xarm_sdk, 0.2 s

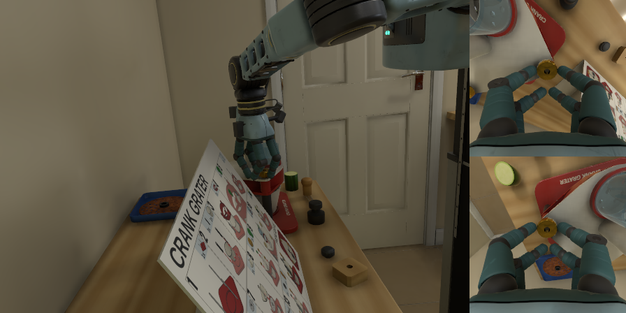R 454 -157 155, 0 0 -100, 22 98 0, 30, tips 19 -24 131, 19 22 131, -19 10 127, -19 -8 127. L 452 47 155, 0 0 -100, -59 81 0, 30, tips 19 22 131, 19 -24 132, -19 -9 127, -19 9 127. Base. Camera 480 814 414, 2 -96 -27, -99 0 -10
right.set_servo_cartesian([454.3, -156.6, 155.0, -179.7, 0.2, 167.4])
right.set_gripper_position(231)
right.move_thumb(18.7, -24.3, 131.0)
right.move_index(18.6, 22.2, 130.9)
right.move_middle(-18.6, 10.4, 127.0)
right.move_ring(-18.6, -7.6, 126.9)
left.set_servo_cartesian([452.4, 46.8, 154.9, 180.0, -0.1, -144.2])
left.set_gripper_position(230)
left.move_thumb(18.6, 22.1, 131.2)
left.move_index(18.6, -24.3, 131.5)
left.move_middle(-18.6, -9.2, 126.9)
left.move_ring(-18.6, 9.1, 127.0)
base.move(0.0, 0.0, 0.0)

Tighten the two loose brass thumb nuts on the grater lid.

right.set_servo_cartesian([454.4, -155.1, 155.3, -179.8, 0.1, 172.4])
right.set_gripper_position(293)
right.move_thumb(18.7, -27.3, 131.0)
right.move_index(18.6, 26.2, 130.9)
right.move_middle(-18.6, 23.4, 130.0)
right.move_ring(-18.6, -22.6, 129.9)
left.set_servo_cartesian([451.5, 48.2, 154.3, 179.9, -0.1, -138.7])
left.set_gripper_position(292)
left.move_thumb(18.6, 26.1, 131.2)
left.move_index(18.6, -27.3, 131.5)
left.move_middle(-18.6, -23.2, 129.9)
left.move_ring(-18.6, 23.1, 130.0)
base.move(-0.1, -0.1, 0.0)
